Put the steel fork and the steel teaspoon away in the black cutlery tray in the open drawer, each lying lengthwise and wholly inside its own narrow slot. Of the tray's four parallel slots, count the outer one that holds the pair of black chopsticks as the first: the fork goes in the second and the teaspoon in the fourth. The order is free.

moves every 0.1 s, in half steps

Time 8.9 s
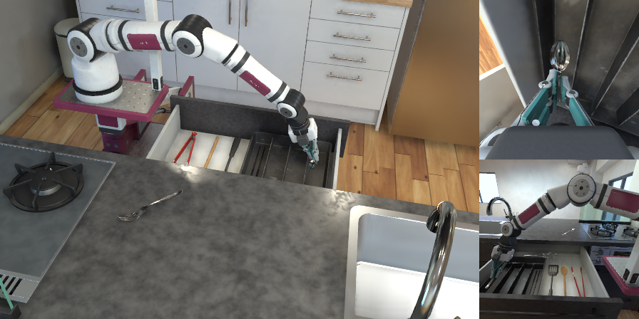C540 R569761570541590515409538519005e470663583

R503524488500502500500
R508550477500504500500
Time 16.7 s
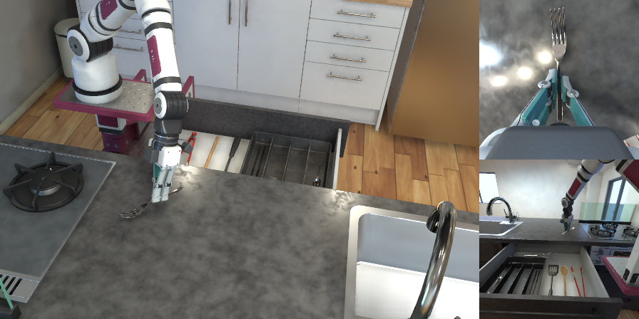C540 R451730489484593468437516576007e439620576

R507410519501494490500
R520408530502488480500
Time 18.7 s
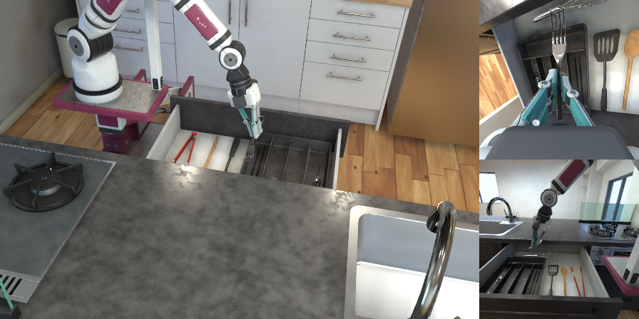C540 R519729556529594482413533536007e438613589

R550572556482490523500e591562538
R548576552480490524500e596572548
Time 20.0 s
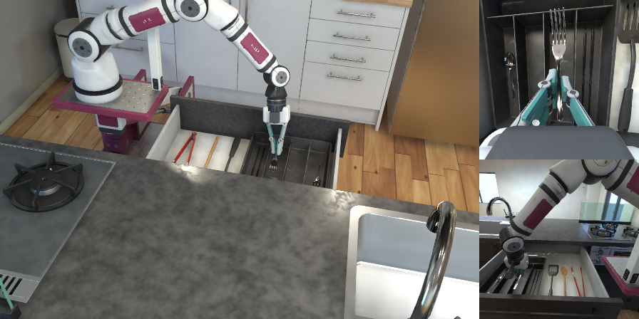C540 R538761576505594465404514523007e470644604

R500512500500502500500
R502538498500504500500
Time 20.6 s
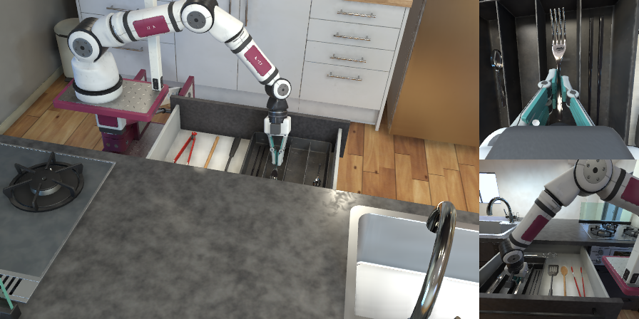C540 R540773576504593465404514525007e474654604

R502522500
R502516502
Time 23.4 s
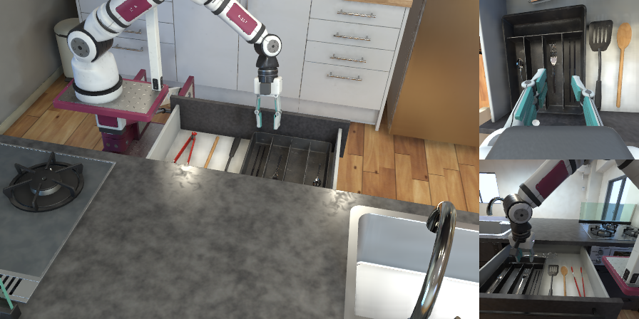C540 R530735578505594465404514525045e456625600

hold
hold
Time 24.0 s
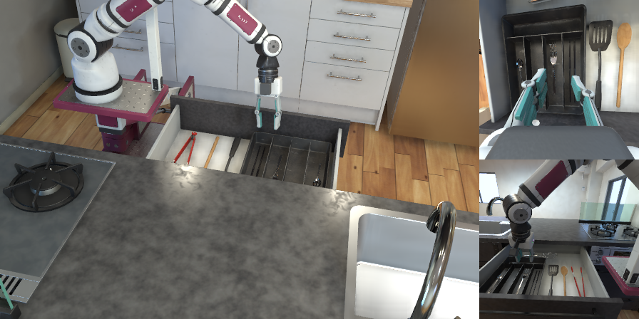C540 R530735578504594465404514525045e457625600

hold
hold
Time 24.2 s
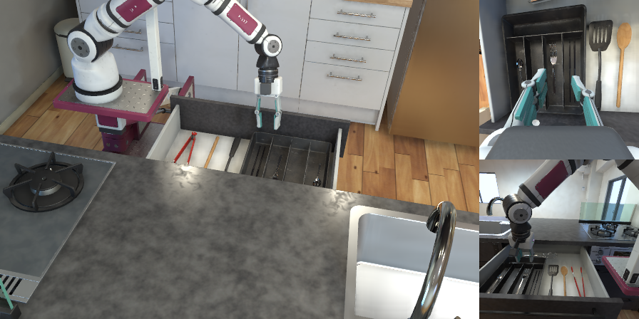C540 R530735578504594465404514525045e457625600

done
